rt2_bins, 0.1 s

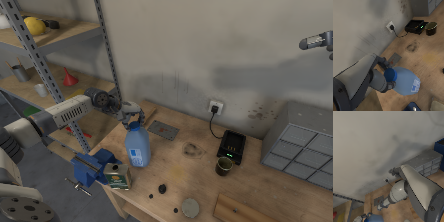R 462 -60 672, 37 78 -50, 86 -49 -14, 96, tips 15 -12 123, 21 106 124, 4 106 125, -13 107 122, -28 104 102. L 469 378 256, 0 -1 -100, -96 29 -1, 37, tips 16 -20 124, 25 -71 125, 6 -72 125, -10 -43 56, -22 -41 51. Camera 112 38 761, 66 35 -67, 47 -89 0

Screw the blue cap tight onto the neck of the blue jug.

0 128 128 128 128 128 128 0 128 128 128 128 128 128 128 128 128 128 128 128 128 128 128 128 128 126 128 128 118 196 128 128 128 128 128 128 128 128 128 128 128 128 128 128 128
